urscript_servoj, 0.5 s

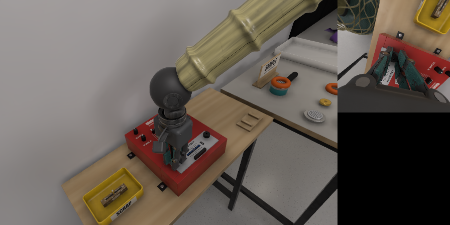R joints 156 17 42 127 -38 -51 137, 508 -18 95, 1 0 -100, 97 26 1, 17. Torso joints 409. Camera 208 162 564, 66 -37 -65, -54 -84 -6
servoj([2.7195, 0.3004, 0.7316, 2.2207, -0.6665, -0.8922, 2.3950])
rq_move(215)
set_torso([0.409])

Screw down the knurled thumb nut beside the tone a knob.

servoj([2.7230, 0.2998, 0.7294, 2.2239, -0.6635, -0.8900, 2.4017])
rq_move(187)
